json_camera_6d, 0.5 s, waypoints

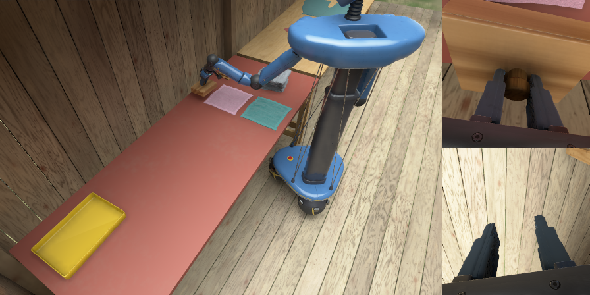R 1030 -449 2191, 9 57 82, -95 -20 25, 44. L -126 -459 2004, -31 45 84, -59 60 -54, 29. Base. Camera 2055, -3 -69 -73
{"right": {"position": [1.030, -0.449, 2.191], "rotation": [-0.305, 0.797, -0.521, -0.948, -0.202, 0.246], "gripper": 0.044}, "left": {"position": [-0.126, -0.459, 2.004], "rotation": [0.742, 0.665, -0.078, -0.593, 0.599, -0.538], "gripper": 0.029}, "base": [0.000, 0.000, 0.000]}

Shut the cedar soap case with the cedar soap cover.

{"right": {"position": [1.030, -0.449, 2.191], "rotation": [-0.305, 0.797, -0.521, -0.948, -0.203, 0.245], "gripper": 0.044}, "left": {"position": [-0.026, -0.582, 2.114], "rotation": [0.747, 0.661, -0.074, -0.587, 0.602, -0.542], "gripper": 0.000}, "base": [0.000, 0.000, 0.000]}
